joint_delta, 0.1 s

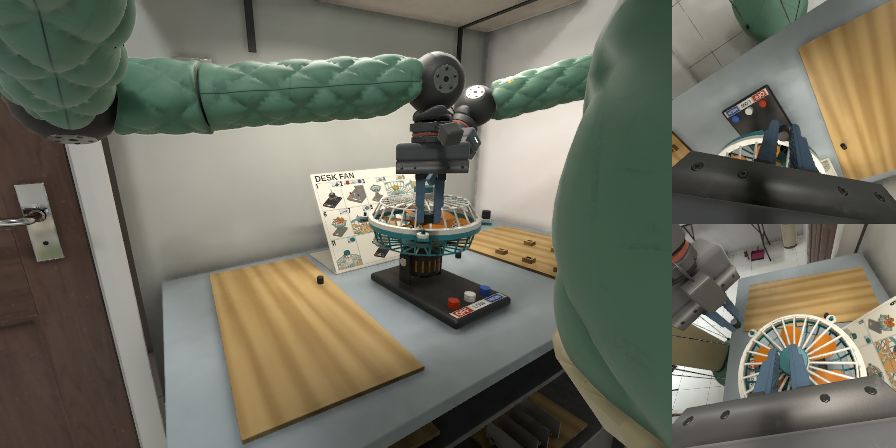R joints 91 54 -104 114 -53 51 -66, 656 -117 1053, -22 68 -70, 95 30 -1, 14. L joints 77 27 -89 126 78 -92 70, 529 -43 1007, 0 0 -100, 48 88 0, 15. Torso joints 766. Base. Camera 66 250 1139, 93 -26 -26, -28 -96 -3

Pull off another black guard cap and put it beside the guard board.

R563515457538434521642517 L465506478541454502593485 B500500500
